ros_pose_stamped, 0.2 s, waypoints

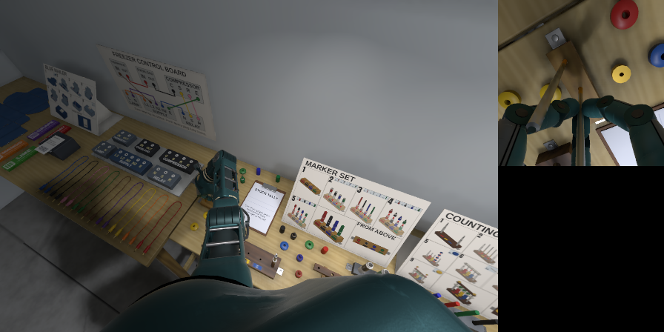R 550 -178 866, 0 0 -100, -48 -88 0, 3, tips 0 -11 151, 9 5 150, -7 4 150. Base. Head -35 52. Camera 92 -43 1662, 50 -35 -79, -57 -82 0
pose: {position: {x: 0.5495, y: -0.1781, z: 0.8658}, orientation: {x: 0.969, y: -0.245, z: 0.001, w: 0.001}}
gripper: {position: 0.0029}
thumb: {thumb_x: 0.0000, thumb_y: -0.0109, thumb_z: 0.1506}
index: {index_x: 0.0086, index_y: 0.0050, index_z: 0.1497}
middle: {middle_x: -0.0073, middle_y: 0.0042, middle_z: 0.1497}
base: {forward: 0.0000, left: 0.0000, turn_left: 0.000}
head: {pan: -0.610, tilt: 0.907}

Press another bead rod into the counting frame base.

pose: {position: {x: 0.5496, y: -0.1781, z: 0.8658}, orientation: {x: 0.969, y: -0.245, z: 0.001, w: 0.001}}
gripper: {position: 0.0000}
thumb: {thumb_x: 0.0000, thumb_y: -0.0024, thumb_z: 0.1463}
index: {index_x: -0.0018, index_y: -0.0011, index_z: 0.1438}
middle: {middle_x: 0.0030, middle_y: -0.0018, middle_z: 0.1438}
head: {pan: -0.608, tilt: 0.907}
